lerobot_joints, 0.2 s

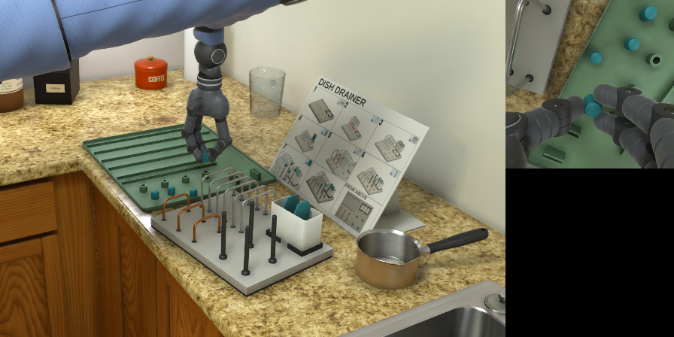R joints 105 33 -120 103 -64 7 66, 765 -167 115, 1 4 -100, -5 100 3, 7, tips 0 -16 176, 15 13 178, -15 15 178. Torso joints 843. Base. Camera -488 -1189 839, 74 52 -43, 59 -81 4
{"j1.pos": 104.7, "j2.pos": 33.0, "j3.pos": -119.5, "j4.pos": 103.5, "j5.pos": -64.4, "j6.pos": 6.9, "j7.pos": 65.8, "grip.pos": 5, "thumb_x.pos": 0.0, "thumb_y.pos": -16.3, "thumb_z.pos": 175.9, "index_x.pos": 15.2, "index_y.pos": 12.8, "index_z.pos": 177.6, "middle_x.pos": -15.2, "middle_y.pos": 14.6, "middle_z.pos": 178.0, "t1.pos": 843.3, "forward.pos": 0.0, "left.pos": 0.0, "turn_left.pos": 0.0}

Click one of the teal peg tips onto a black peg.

{"j1.pos": 107.2, "j2.pos": 37.2, "j3.pos": -118.8, "j4.pos": 107.1, "j5.pos": -66.9, "j6.pos": 8.2, "j7.pos": 67.3, "grip.pos": 0, "thumb_x.pos": 0.0, "thumb_y.pos": -10.1, "thumb_z.pos": 173.6, "index_x.pos": 15.2, "index_y.pos": 8.5, "index_z.pos": 175.9, "middle_x.pos": -15.2, "middle_y.pos": 9.3, "middle_z.pos": 176.0, "t1.pos": 843.0, "forward.pos": 0.0, "left.pos": 0.1, "turn_left.pos": 0.0}
